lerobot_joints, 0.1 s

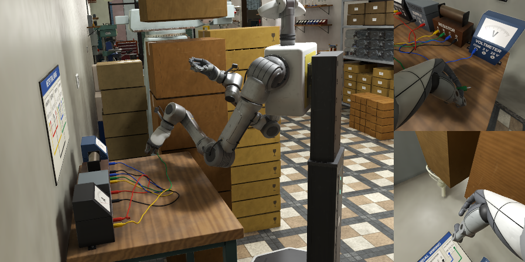R joints 19 12 -41 134 -38 -35 122, 500 20 460, 39 90 22, 78 -44 45, 12, tips 16 31 122, 18 71 124, 7 47 80, -11 43 71. L joints 26 8 -26 96 -14 -103 132, 673 180 63, 54 -27 -80, -1 -95 32, 0, tips 18 -39 121, 19 -61 123, 7 -48 68, -11 -47 61. Torso joints 795. Base. Camera -372 1701 656, 44 -86 -27, -89 -44 -6
{"right_j1.pos": 19.4, "right_j2.pos": 12.1, "right_j3.pos": -40.8, "right_j4.pos": 134.0, "right_j5.pos": -38.2, "right_j6.pos": -35.3, "right_j7.pos": 122.5, "right_grip.pos": 11, "right_thumb_x.pos": 16.4, "right_thumb_y.pos": 31.0, "right_thumb_z.pos": 122.4, "right_index_x.pos": 18.1, "right_index_y.pos": 70.8, "right_index_z.pos": 123.6, "right_middle_x.pos": 6.7, "right_middle_y.pos": 46.8, "right_middle_z.pos": 80.0, "right_ring_x.pos": -10.6, "right_ring_y.pos": 43.4, "right_ring_z.pos": 71.5, "left_j1.pos": 26.0, "left_j2.pos": 7.9, "left_j3.pos": -26.3, "left_j4.pos": 96.5, "left_j5.pos": -13.5, "left_j6.pos": -102.6, "left_j7.pos": 132.3, "left_grip.pos": 0, "left_thumb_x.pos": 17.8, "left_thumb_y.pos": -38.6, "left_thumb_z.pos": 121.5, "left_index_x.pos": 19.0, "left_index_y.pos": -61.4, "left_index_z.pos": 123.2, "left_middle_x.pos": 6.9, "left_middle_y.pos": -48.1, "left_middle_z.pos": 67.6, "left_ring_x.pos": -10.6, "left_ring_y.pos": -46.6, "left_ring_z.pos": 60.8, "t1.pos": 795.4, "forward.pos": 0.0, "left.pos": 0.0, "turn_left.pos": 0.0}

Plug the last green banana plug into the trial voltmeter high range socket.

{"right_j1.pos": 19.5, "right_j2.pos": 12.2, "right_j3.pos": -40.8, "right_j4.pos": 134.1, "right_j5.pos": -38.1, "right_j6.pos": -35.4, "right_j7.pos": 122.5, "right_grip.pos": 11, "right_thumb_x.pos": 16.7, "right_thumb_y.pos": 30.6, "right_thumb_z.pos": 122.3, "right_index_x.pos": 18.1, "right_index_y.pos": 70.5, "right_index_z.pos": 123.5, "right_middle_x.pos": 6.7, "right_middle_y.pos": 47.1, "right_middle_z.pos": 79.5, "right_ring_x.pos": -10.6, "right_ring_y.pos": 43.5, "right_ring_z.pos": 72.0, "left_j1.pos": 30.1, "left_j2.pos": 5.7, "left_j3.pos": -21.9, "left_j4.pos": 89.1, "left_j5.pos": -13.6, "left_j6.pos": -102.2, "left_j7.pos": 137.9, "left_grip.pos": 0, "left_thumb_x.pos": 18.8, "left_thumb_y.pos": -48.5, "left_thumb_z.pos": 118.5, "left_index_x.pos": 20.5, "left_index_y.pos": -52.6, "left_index_z.pos": 119.2, "left_middle_x.pos": 6.9, "left_middle_y.pos": -48.2, "left_middle_z.pos": 67.5, "left_ring_x.pos": -10.6, "left_ring_y.pos": -46.7, "left_ring_z.pos": 60.8, "t1.pos": 795.0, "forward.pos": 0.0, "left.pos": 0.1, "turn_left.pos": 0.0}
